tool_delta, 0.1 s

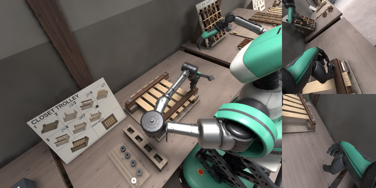R 411 542 918, 0 100 0, -98 0 19, 42, tips 15 18 124, 22 76 126, 4 75 125, -13 76 122, -28 78 110. L 272 619 611, 0 100 0, -60 0 -80, 10, tips 17 -29 106, 18 -63 108, 7 -44 67, -10 -42 59, -22 -41 54. Base. Camera 758, -7 73 68, 99 10 0

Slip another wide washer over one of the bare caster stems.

R500500500500500500501t500499500i500501500m500500500l500500500 L500500500500500500497t500499499i500504499m500500500r500500500l500500500 B500500500
